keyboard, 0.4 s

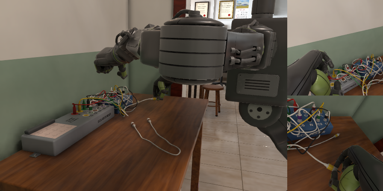R 64 279 1064, -14 98 -14, -34 9 94, 1, tips 18 35 106, 19 57 107, 7 44 63, -10 42 56, -22 41 51. L -102 115 813, -2 76 64, 82 38 -43, 22, tips 17 -21 107, 17 -73 108, 6 -43 74, -10 -40 66, -21 -39 59. Base. Camera 333, 0 23 97, 100 -1 0

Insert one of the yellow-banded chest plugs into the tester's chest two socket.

R> a31 r33 s20 k13 q22 j5 x1 L> d3 f1 w7
